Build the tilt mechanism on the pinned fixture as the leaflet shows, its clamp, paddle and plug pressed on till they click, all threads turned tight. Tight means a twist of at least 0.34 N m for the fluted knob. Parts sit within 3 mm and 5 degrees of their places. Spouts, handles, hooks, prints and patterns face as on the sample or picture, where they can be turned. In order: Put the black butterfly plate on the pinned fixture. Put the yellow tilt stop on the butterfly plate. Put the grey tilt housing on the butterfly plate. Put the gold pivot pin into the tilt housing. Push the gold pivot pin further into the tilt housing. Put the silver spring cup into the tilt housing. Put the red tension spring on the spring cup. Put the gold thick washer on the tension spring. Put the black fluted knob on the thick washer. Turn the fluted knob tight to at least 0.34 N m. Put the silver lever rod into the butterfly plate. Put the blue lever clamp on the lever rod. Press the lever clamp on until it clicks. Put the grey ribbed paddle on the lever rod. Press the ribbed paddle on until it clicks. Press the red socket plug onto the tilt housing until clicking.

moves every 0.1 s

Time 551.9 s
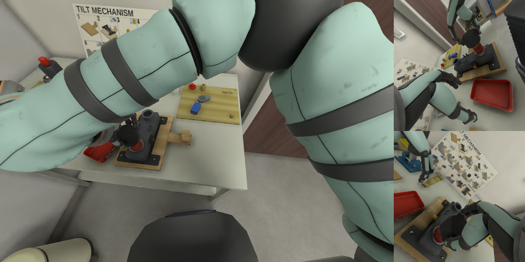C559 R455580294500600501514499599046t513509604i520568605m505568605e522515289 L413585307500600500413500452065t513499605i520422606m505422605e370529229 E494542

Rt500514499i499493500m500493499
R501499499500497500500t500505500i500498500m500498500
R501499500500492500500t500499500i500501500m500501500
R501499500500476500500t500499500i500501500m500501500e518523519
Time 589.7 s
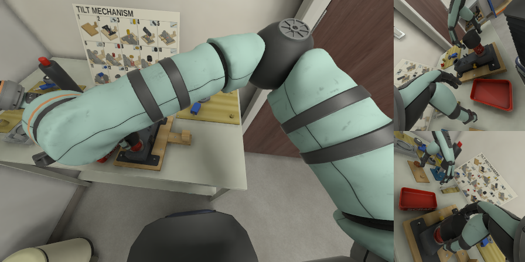C558 R455581294499600500473499596055t512505605i520573605m505573606e531529299 L413585307500600500413500452065t513499605i520422606m505422605e370529229 E494542

R501499499500508500500m500495500
R501498498500524500500t500503500i500496500m500496500
R501498498500537500500t500503500m500499500
R501498498501527500500t500503500i499500500
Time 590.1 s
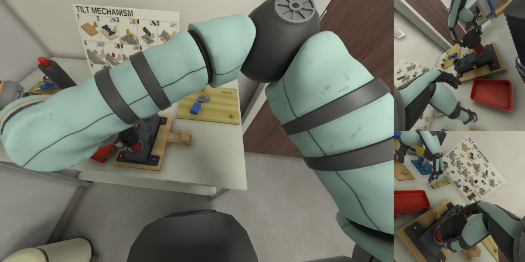C559 R455582294499600500506500600049t512507605i520568605m505569606e523521292 L412585307500600500413500452065t513499605i520422606m505422605e370529229 E494542

Rt501503500i499498500m500497499
Rt502511499i499493499m500492498
R502498500t503518498i499488499m500488497
Rt502515498i499491499m500491498
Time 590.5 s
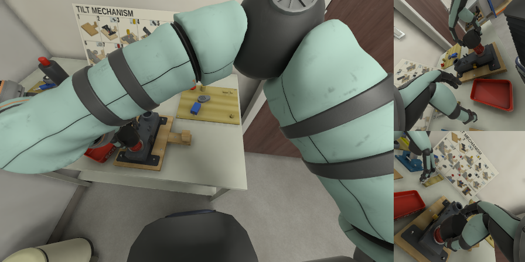C559 R455582294500600501514499599046t512509605i520567605m506567605e521519291 L413585307500600500413500452065t513499605i520422606m505422605e370529229 E494542

R501498499500498500500t500505500i500498500m500498500
R501498500500492500500t500499500i500502500m500502500e506512508
R501498499500476500500t500498500i500503500m500503500
R501498498500463500500t500498500i500503500m500504500
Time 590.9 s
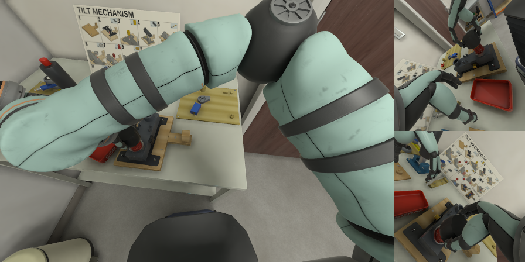C558 R455582295500600501496499600050t512507605i520569605m505569605e526524295 L413586307500600500413500452065t513499605i520422606m505422605e370530229 E494542

R501498499500474500500t499498500i500503500m500503500
R501499500500491500500t499499500
Ri500502500m500502500
Rt501500500
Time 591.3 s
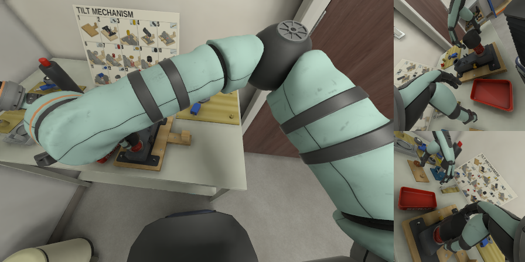C558 R455582295500600501472499596054t511506605i520572605m506572605e531530299 L412586307500600500413500452065t513499605i520422606m505422605e370530229 E494542

Rt501500500
R502498499
R502498499500501500500t501504500i500495500m500495500
R501498499500504500500
